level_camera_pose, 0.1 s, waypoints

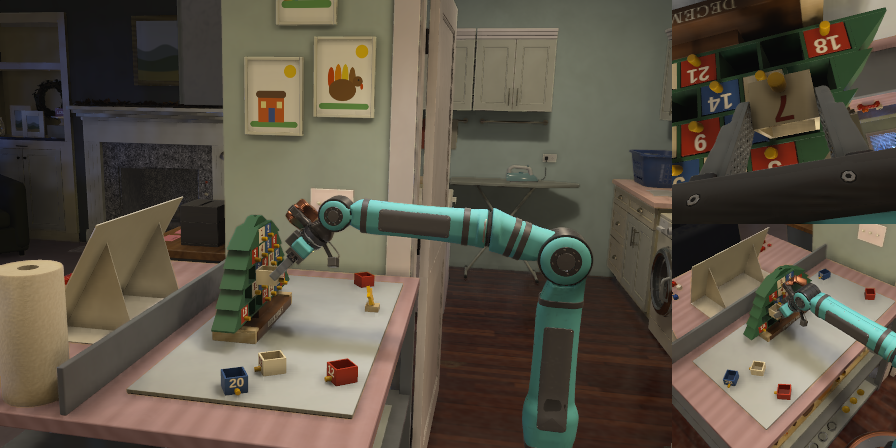R -142 447 1636, -67 73 14, -21 0 -98, 50. Base. Camera 638, 0 19 98, 100 -2 0
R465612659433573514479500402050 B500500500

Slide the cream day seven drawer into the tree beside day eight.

R459612660433573514480500402044
